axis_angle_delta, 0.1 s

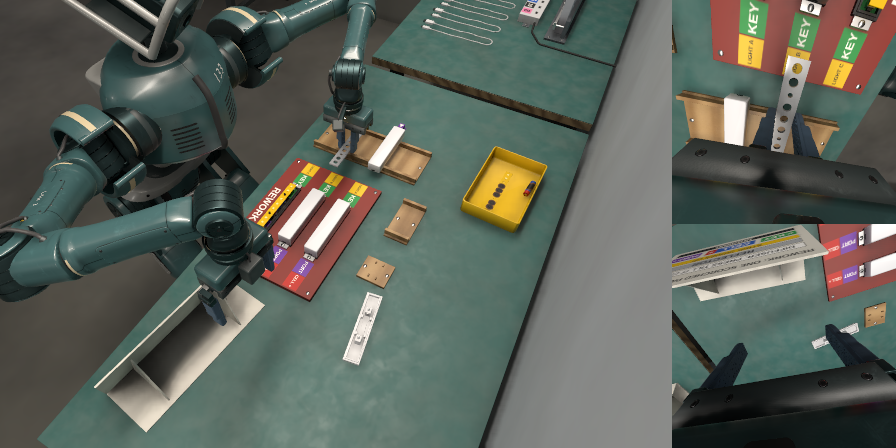R 460 -269 994, 0 0 -100, 0 100 0, 110. L 322 246 839, 0 0 -100, -100 -9 0, 24. Base. Camera 810 -506 1682, -35 50 -79, 83 56 -1

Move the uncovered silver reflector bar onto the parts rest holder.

right position: 0.0 0.0 0.0
left position: 0.6 4.8 -0.7; rotation: 0.98 0.06 0.17 0.3; gripper: 1.8
